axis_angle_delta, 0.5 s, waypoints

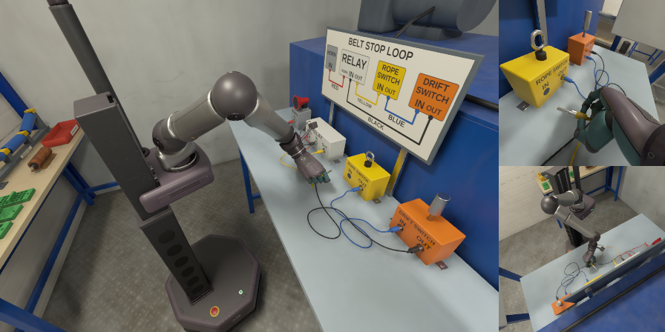R 481 -293 45, 40 -7 -91, -18 -98 0, 1, tips 17 35 105, 20 57 107, 7 45 63, -10 43 56, -22 42 51. Base. Camera -45 -710 652, 37 69 -62, 83 -55 -11

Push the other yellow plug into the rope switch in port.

position: -0.1 -2.2 -0.6; rotation: 0.00 0.01 -1.00 9.5; gripper: 0.0; thumb: 0.2 0.7 -0.3; index: 0.0 -0.8 -0.4; middle: 0.0 0.0 -0.1; ring: 0.0 0.0 0.0; little: 0.1 -0.1 0.1
base: 0.0 0.0 0.0
